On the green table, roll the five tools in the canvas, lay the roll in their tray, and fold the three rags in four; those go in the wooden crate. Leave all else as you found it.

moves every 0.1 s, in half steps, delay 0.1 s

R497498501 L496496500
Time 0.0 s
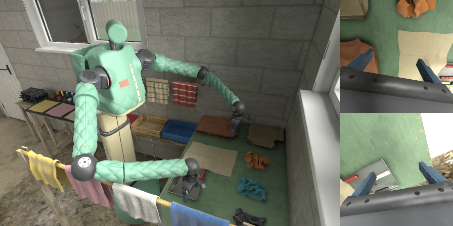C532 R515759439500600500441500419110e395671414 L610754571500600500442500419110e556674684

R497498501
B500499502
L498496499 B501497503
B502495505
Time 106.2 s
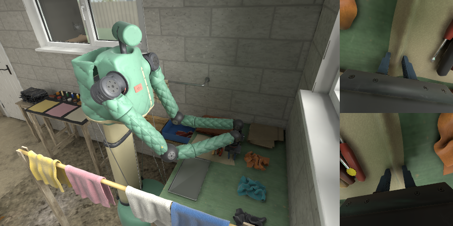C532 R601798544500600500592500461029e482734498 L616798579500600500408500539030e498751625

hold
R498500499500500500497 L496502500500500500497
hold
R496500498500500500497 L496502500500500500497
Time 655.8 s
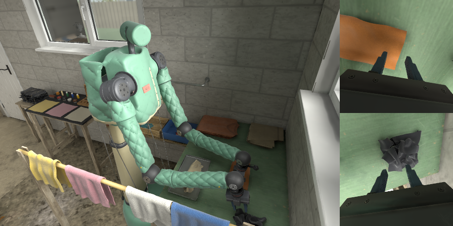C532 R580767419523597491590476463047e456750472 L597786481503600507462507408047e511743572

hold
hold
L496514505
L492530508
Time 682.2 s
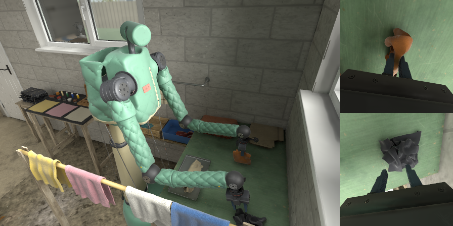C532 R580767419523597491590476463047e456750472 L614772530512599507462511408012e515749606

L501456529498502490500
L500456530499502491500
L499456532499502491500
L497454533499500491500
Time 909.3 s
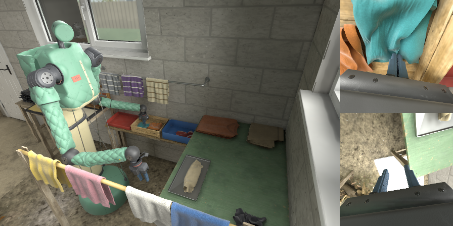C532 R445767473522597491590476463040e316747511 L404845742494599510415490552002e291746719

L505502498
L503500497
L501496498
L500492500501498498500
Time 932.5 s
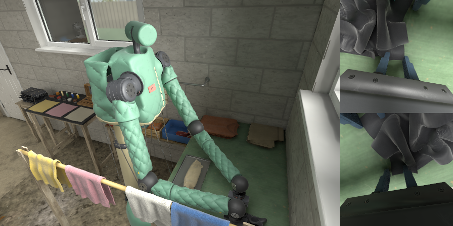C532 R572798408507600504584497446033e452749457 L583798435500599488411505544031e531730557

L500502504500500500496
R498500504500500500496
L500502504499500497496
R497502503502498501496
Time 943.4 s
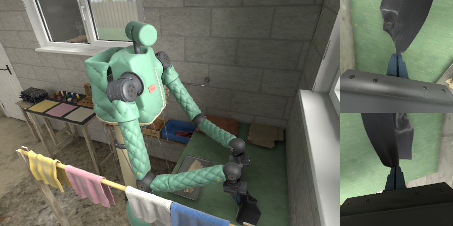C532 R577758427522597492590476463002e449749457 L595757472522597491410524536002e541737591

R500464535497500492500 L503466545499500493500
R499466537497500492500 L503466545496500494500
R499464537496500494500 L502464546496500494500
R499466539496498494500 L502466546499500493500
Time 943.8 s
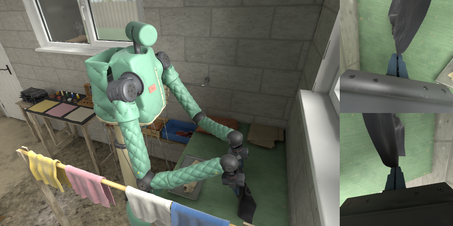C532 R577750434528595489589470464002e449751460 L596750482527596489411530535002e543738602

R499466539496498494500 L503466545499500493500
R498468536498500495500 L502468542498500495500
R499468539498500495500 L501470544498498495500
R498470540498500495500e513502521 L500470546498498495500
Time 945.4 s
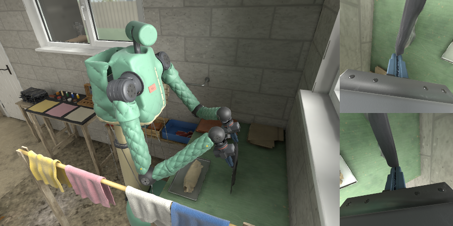C532 R574729465542589484583455467002e449754473 L594729515542589483417545533002e543738633

R485486524 L487486525
R490488513499500497500 L491488516
L495494507501500498500
R498498499
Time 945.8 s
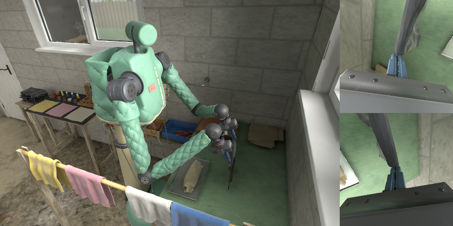C532 R573727468544588483582453467002e448755474 L593727519543588482418547533002e542738636

hold
hold
hold
R496496500
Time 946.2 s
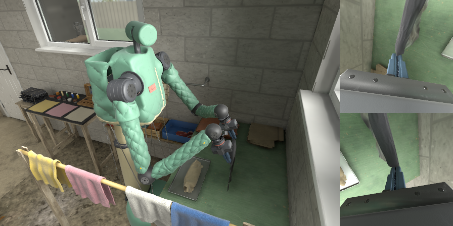C532 R573727468544588483582453467002e448755474 L593727519544588483418547533002e542738636

R496496498
hold
R496498498
hold
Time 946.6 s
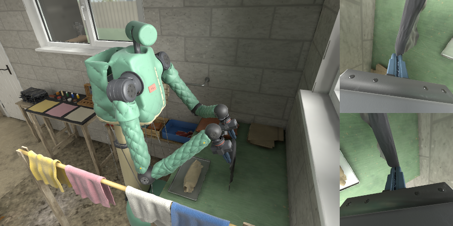C532 R572727468544588483582453467002e448755474 L593727519544588483418547533002e542738636

hold
hold
hold
hold
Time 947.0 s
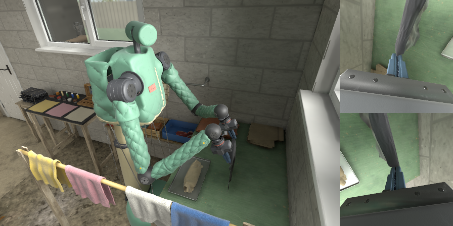C532 R572727468544588483582453467002e448755474 L593727519544588483418547533002e542738636

hold
R482498505 L482498507
R467500510499500502500 L468498514
R462500512 L462500516
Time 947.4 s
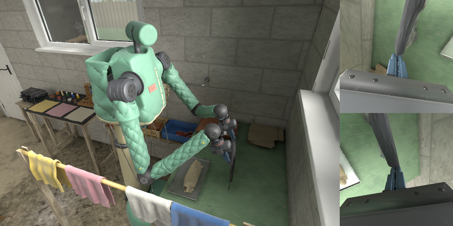C532 R569728469543589483582453467002e445755474 L590727520544588483418547533002e541739637

R467502512 L468502514501500503500
R475504509 L477506512
R485508504501500503500e494504508 L486508507
R493514501 L494512504501498503500
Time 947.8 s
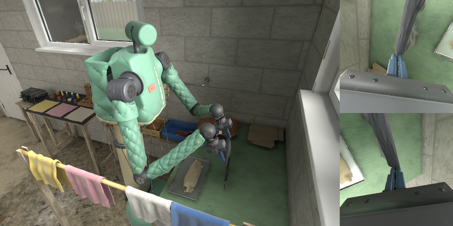C532 R564729471543589483583454467002e441756475 L585729522543589483418546533002e538740640

R498518499501500503500 L499516502
R501522498500500504500 L502522501501500503500
R501526498 L503526499501500503500
R503528499501500503500 L504528500503500503500
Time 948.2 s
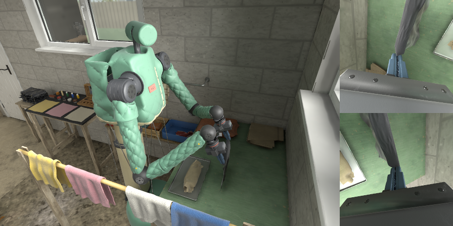C532 R565734471540590484584457467002e439757475 L585733522541590483416544533002e537741640

R503526497501500503500 L504526500
R506524496 L506524501501500503500
R508524497500500504500 L509524499501500503500
R511522496 L512522497503500503500
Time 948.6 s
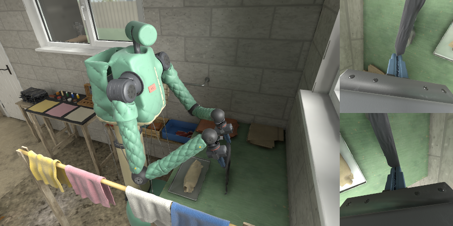C532 R566739470538591485585459467002e439757475 L586739522539591484415542533002e536741641

R514520493501500503500e517498505 L515520496503500503500
R517520492501500503500 L518518495
R518518493500500504500 L518518493501500503500
R519518491500500504500 L521520492500500504500
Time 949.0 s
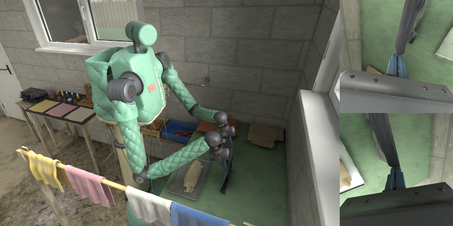C532 R569743469537592486586461466002e440757476 L589743521537592486415540534002e536741640

R519518491501500503500 L521518492502500505500e503502482
R519520491501500503500 L522518494
R519520491500502504500 L520518493501500503500
R519518491500502504500 L520520493501500503500
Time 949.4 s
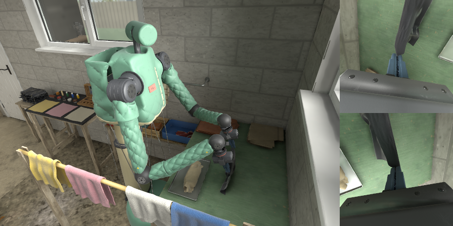C532 R573747467534593487587463466002e443756476 L594747519534593486414537534002e537741637

R519518491501500503500 L520518493503500503500
R521518492501500503500 L520518493503500503500
R519518491501500503500 L520518493501500503500
R522518490500500504500 L523520492501500503500
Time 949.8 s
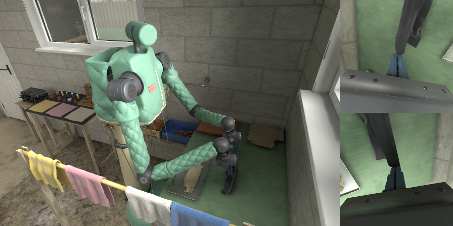C532 R578752466532594488587466465002e446755475 L598752517531594487413534535002e538741635

R522518490502500505500 L523516492501500503500
R522518490e532494503 L523516492503500503500
R521518492501500503500 L521518492502500505500
R521518492500500504500 L521518492
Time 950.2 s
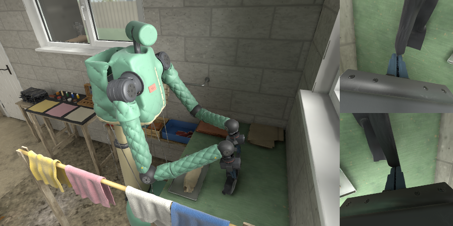C532 R583756463529595489589469465002e451755475 L604756515528595489412531535002e540740632

R522518490500500504500 L523516492501498503500
R522516490501500503500 L523516492503500503500
R522516490501500503500 L523516492503500503500
R522516490501500503500 L523516492501500503500
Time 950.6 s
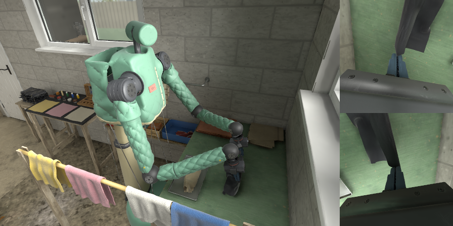C532 R588761461526596490589472465002e456753474 L608760513526596490411528536002e542739629

R521516492501500503500 L523518492501500503500
R522518490501500503500 L523518492501500503500
R522518490500500504500 L523516492501500503500
R522518490 L524516491501500503500
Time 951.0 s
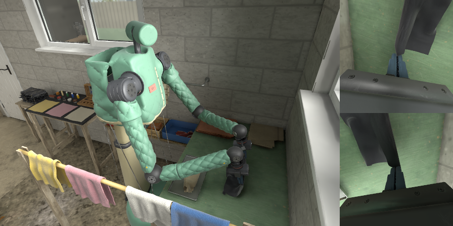C532 R592764460524597491590474465002e459752473 L613764511524597491410526536002e543739627

R522514490501500503500 L523516492501500503500
R514508493 L515510496
hold
hold
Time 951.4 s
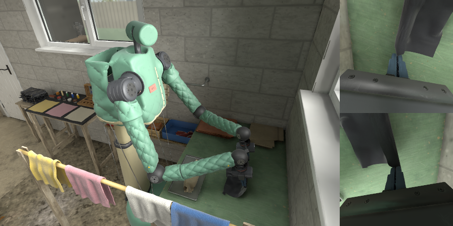C532 R596767458523597492590476465002e463751473 L617767510523597491410524536002e545738624

hold
R506504496499500502500 L507504499502500501500
R517512492e532492503 L518512495501500503500
R524516489500500504500 L525516491501500503500
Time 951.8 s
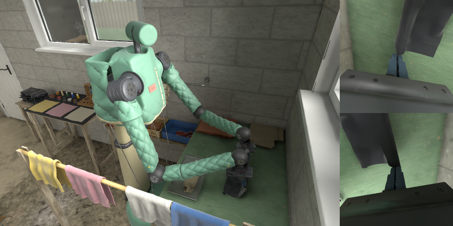C532 R597768458522597492591476465002e463751473 L618768509522597491410524536002e545738624

R524516489 L526516490501500503500
R524512489501502503500 L525512491501500503500
R521512492501502503500 L523510492501500503500
R521508492 L520508493
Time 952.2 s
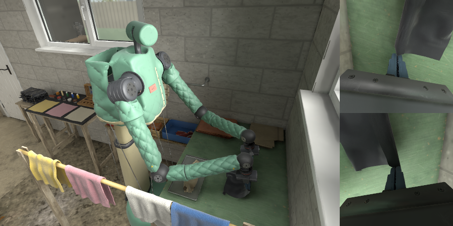C532 R603772455519598493591479464002e470749473 L624772507520598492409521536002e548736619

R522508490499500502500 L523508492502500501500
R522508490 L523508492
R522510490 L524510491501500503500
R522510490499500502500 L523510492
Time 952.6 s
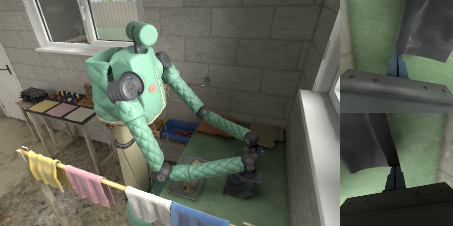C532 R608775454518598493591480464002e474747472 L628775505519598493409520536002e550734616

R522508490 L523508492
R521506492 L523506492
R522506490500500500500 L523506492502500501500
R522504490501500503500 L523506492
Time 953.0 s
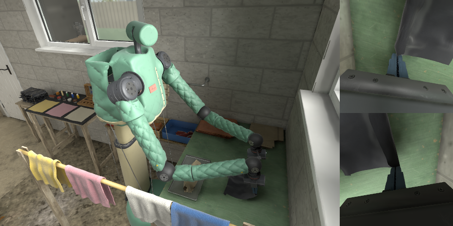C532 R612777452518598493591481464002e478746471 L633777503518598493409519536002e552733613

R524504491 L524504491499500502500
R524504491 L525502491
R524502489 L525502491
R527502488 L528502490502500501500
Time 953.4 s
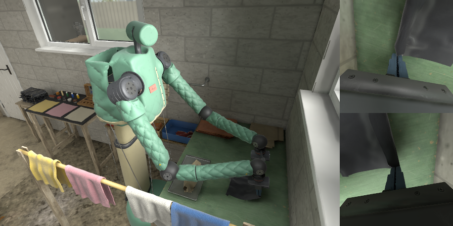C532 R617778450516598494592482464001e483743470 L638778501516598493409518536002e555731609

R532500487 L533500488
R534500486e554470501 L536498487
R534500486 L533500488
R528498490500500500500 L528498490
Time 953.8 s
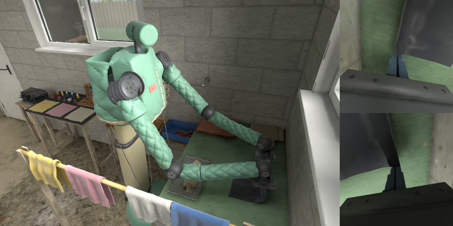C532 R624779447516598494592483464001e489739470 L645779499516599494408517537002e558727604

R518496493 L520496493
R506492496 L506494501
R496488500 L495488502
R485482504499500502500 L486482507
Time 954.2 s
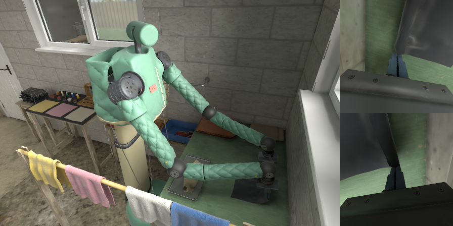C532 R627779446516598494592483464001e493737469 L648779497516598494409517537002e560725601

R480478507 L481476509
R475474509 L477474512501500503500
R474474510 L474474510
R472476510501500503500 L474476510
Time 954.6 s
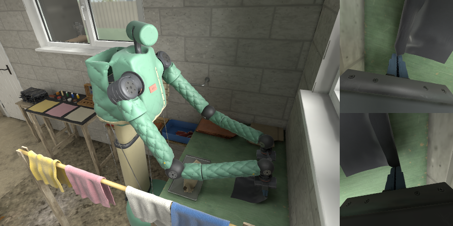C532 R623774448516599494592483464001e490739469 L644774499515599494408516537002e559726604

R473478508 L474478510
R475480509 L476478511
R474482510 L474480510501498503500
R471484512499500502500 L473484512
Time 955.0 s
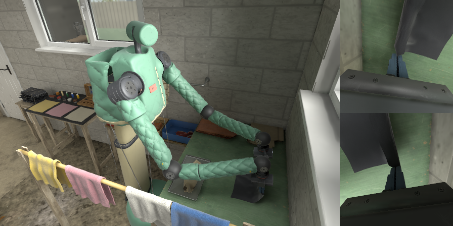C532 R619771449515599495592484464001e487740469 L639771501515599494408516537002e558728607

R469484511 L471484512e492508499
R471484512501500503500 L470484513
R469484511 L468484513502500501500
R467486510 L468486513
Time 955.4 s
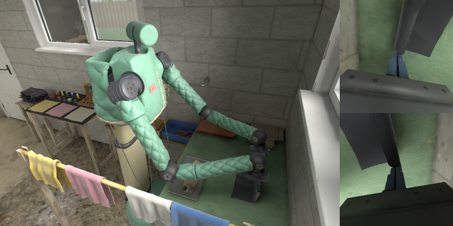C532 R613768452514599495592485464001e483743470 L634768503514599494408515536002e555730610

R467490510499500502500e492506508 L469488511
R479492508 L479492508
hold
R497498501 L499498502501500503500
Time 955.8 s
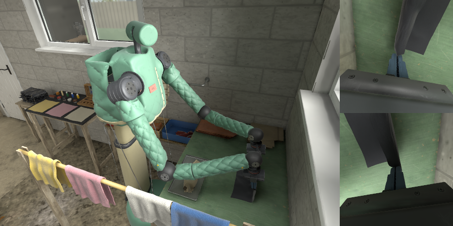C532 R608766453513599495592486464001e479745471 L629766505514599495408515536002e553732613

R498498499
L499498502500500500500
hold
hold
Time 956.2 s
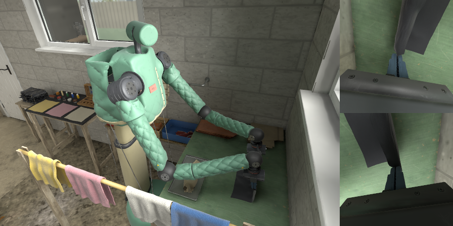C532 R608767453513599495592486464001e479745471 L629767505513599495408514536002e553732613

R511502494 L514500497
R525506487 L531506494
R530508485 L536508492
R528508486 L531508494
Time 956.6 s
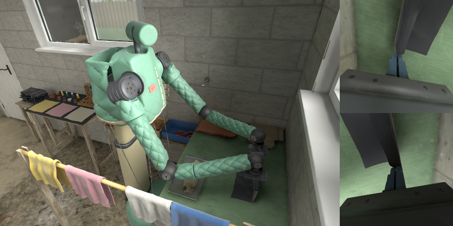C532 R613768452513599495592486464001e483743470 L634768504513599495408514536002e556730610

R518508488 L523506497
R512504492 L517504501
R507504494 L512502503
R502502494 L506502502
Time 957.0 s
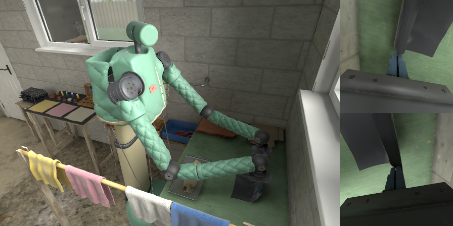C532 R616770450513599496592486464001e485741470 L638770503513599495408514536002e557729608

R494502498496502498500 L498502504500500496500
R489502500495502496500 L491502507499500493500
R479502504496500494500 L482502512499500493500
R471500507497500492500 L474500515499500493500
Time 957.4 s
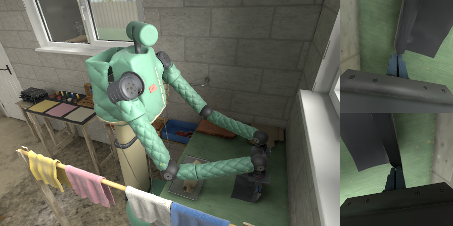C532 R615771451515599494592484464001e484742470 L637771503516599493408517536002e556730610

R464502508496500494500 L466500518499500493500
R461500509496500494500 L466500518499500493500
R463500510496500494500 L467500516499500493500
R466504507496502494500 L470504515499500493500
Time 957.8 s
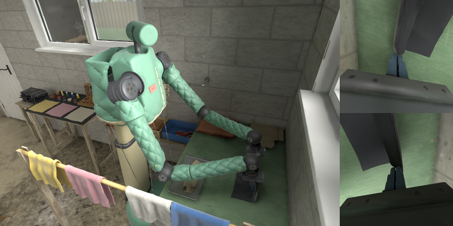C532 R608771454521597493591478465001e473747471 L629771506521597492409523536002e551734617

R471506507494502493500e471514512 L474506515497500492500
R473508506495502491500 L476508516498500490500
R473510508494500489500 L476508516496498489500
R473512506494500489500 L475512513496498489500
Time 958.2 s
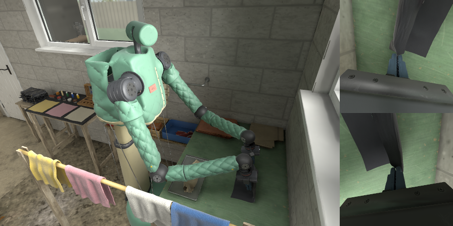C532 R602773456527596490589471465002e465751473 L624773508527596489411529535002e546737623

R474514504493500491500 L477514512498500490500
R474518504495502491500 L477516512498500488500
R477518503496502489500 L480518511497500488500
R479518504494500489500 L482518512497500488500
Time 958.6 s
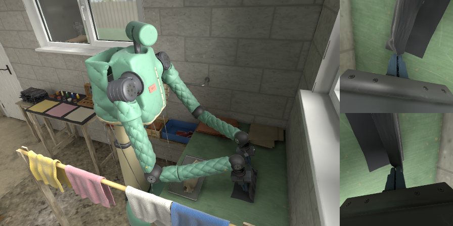C532 R598777457533594488587465466002e458753474 L620776510533594487413535534002e543739627

R481514503493500491500 L483516510496500489500
R481516503495502491500 L484514511498500490500
R481516503496502489500 L484514511498500490500
R481518503494500489500 L484516511497500488500
